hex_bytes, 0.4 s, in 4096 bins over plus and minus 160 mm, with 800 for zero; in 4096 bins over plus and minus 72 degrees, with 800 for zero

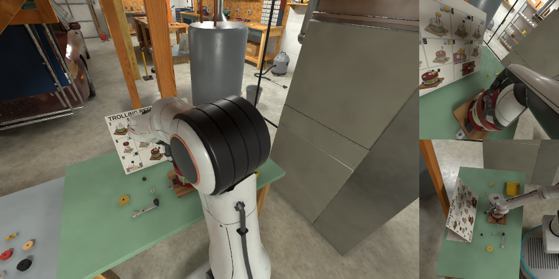R -139 584 590, 3 100 1, 60 -3 80, 1, tips 22 49 154, 26 81 157, 10 64 90, -14 61 80, -31 59 73. Base. Camera 722, 0 63 77, 100 0 0

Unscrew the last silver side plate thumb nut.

80D8178027FC82748AFF080D8097FF7F880C80D80180E7EF80080F7F77F98007F2800800800
